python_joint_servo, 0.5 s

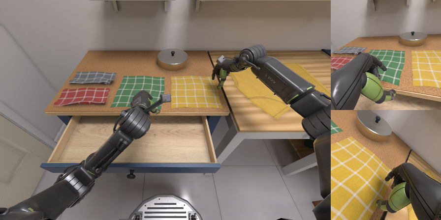R joints 70 41 -63 70 -115 61 -162, 654 -258 864, -1 9 -100, 99 16 0, 35, tips 15 12 125, 15 81 125, 7 44 74, -10 40 66, -22 39 59. L joints 26 14 -44 126 -14 -92 80, 485 46 882, 46 -36 -81, -84 -49 -25, 35, tips 15 -12 124, 15 -81 125, 6 -43 74, -10 -40 66, -22 -39 60. Torso joints 342. Base. Head 0 50. Camera 99 -1 1306, 64 0 -77, 0 -100 0
right.servo_j([1.228, 0.707, -1.094, 1.227, -2.010, 1.060, -2.821])
right.gripper.move(0.035)
right.move_thumb(0.015, 0.012, 0.125)
right.move_index(0.015, 0.081, 0.125)
right.move_middle(0.007, 0.044, 0.074)
right.move_ring(-0.010, 0.040, 0.066)
right.move_little(-0.022, 0.039, 0.059)
left.servo_j([0.455, 0.241, -0.759, 2.205, -0.249, -1.607, 1.402])
left.gripper.move(0.035)
left.move_thumb(0.015, -0.012, 0.124)
left.move_index(0.015, -0.081, 0.125)
left.move_middle(0.006, -0.043, 0.074)
left.move_ring(-0.010, -0.040, 0.066)
left.move_little(-0.022, -0.039, 0.060)
torso.move(0.342)
base.move(0.000, 0.000, 0.000)
head.move(-0.001, 0.874)

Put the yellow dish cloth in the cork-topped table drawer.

right.servo_j([1.228, 0.706, -1.094, 1.221, -2.008, 1.058, -2.826])
right.move_middle(0.006, 0.044, 0.073)
right.move_ring(-0.010, 0.040, 0.065)
right.move_little(-0.021, 0.040, 0.059)
left.servo_j([0.715, 0.211, -0.768, 1.929, 0.078, -1.561, 1.192])
left.move_middle(0.006, -0.044, 0.074)
left.move_little(-0.021, -0.039, 0.059)
head.move(-0.004, 0.874)
